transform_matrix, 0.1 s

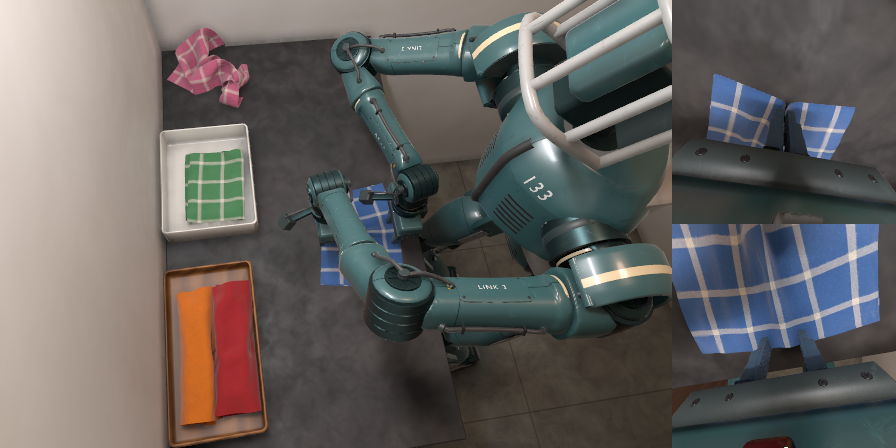R 251 -62 20, 6 0 -100, 1 -100 0, 39. L 400 -63 34, -5 0 -100, 1 -100 0, 4. Camera 511 372 1063, -12 -40 -91, -99 15 6
right matrix: 0.998 0.010 0.060 0.251 0.010 -1.000 0.001 -0.062 0.060 0.000 -0.998 0.020; gripper: 0.039
left matrix: 0.999 0.006 -0.048 0.400 0.006 -1.000 0.001 -0.063 -0.048 -0.002 -0.999 0.034; gripper: 0.004

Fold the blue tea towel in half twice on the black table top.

right matrix: 0.998 0.010 0.060 0.251 0.010 -1.000 -0.001 -0.062 0.060 0.002 -0.998 0.020; gripper: 0.037
left gripper: 0.003
